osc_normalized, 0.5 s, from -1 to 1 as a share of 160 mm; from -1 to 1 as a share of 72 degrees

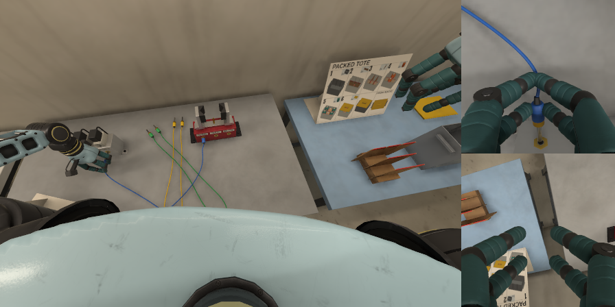R 380 -360 1269, 0 0 -100, 0 100 0, 24, tips 19 -20 131, 19 20 131, -19 20 131, -19 -20 131. L 304 549 904, -8 -1 -100, -17 98 0, 0, tips 18 2 131, 19 -7 133, -19 -13 130, -19 12 130. Base. Camera 114 5 1508, 43 3 -90, 7 -100 0

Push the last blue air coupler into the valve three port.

[0.000, 0.000, 0.000, 0.000, 0.000, 0.000, 0.56, 0.000, 0.000, 0.000, 0.000, 0.000, 0.000, 0.000, 0.000, 0.000, 0.000, 0.000, 0.000, 0.066, 0.017, -0.004, 0.010, -0.035, 0.016, 1.00, 0.000, 0.000, 0.000, 0.000, 0.000, 0.000, 0.000, 0.000, 0.000, 0.000, 0.000, 0.000, 0.000, 0.000, 0.000]
